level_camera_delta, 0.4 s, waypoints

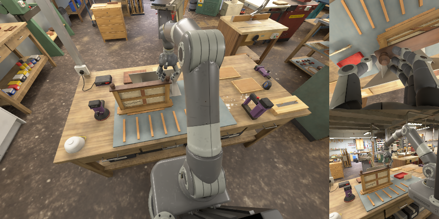R 22 547 691, 0 100 0, -97 0 24, 40, tips 0 -32 176, 30 29 178, 0 31 178, -30 29 178. Base. Head -11 53. Camera 846, 0 80 60, 100 0 0

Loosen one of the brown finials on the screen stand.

R499499499500598500499t500500500i500500500m500500500r500500500 B500500500
